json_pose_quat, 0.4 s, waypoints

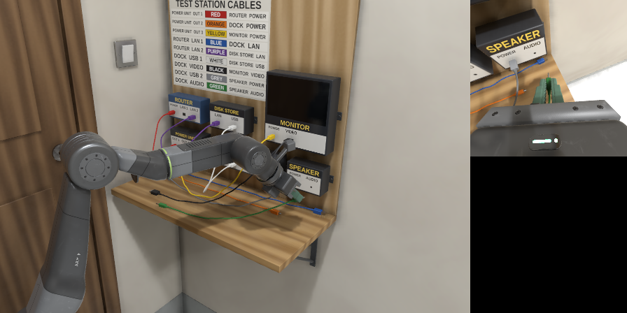R 684 -281 906, 68 -21 -70, -29 -96 0, 10. Base. Camera -201 -777 1426, 72 58 -37, 63 -78 0
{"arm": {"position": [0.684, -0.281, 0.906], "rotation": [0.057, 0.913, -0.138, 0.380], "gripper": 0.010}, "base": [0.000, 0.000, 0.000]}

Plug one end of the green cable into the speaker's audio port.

{"arm": {"position": [0.709, -0.281, 0.909], "rotation": [0.005, 0.923, -0.014, 0.384], "gripper": 0.000}}
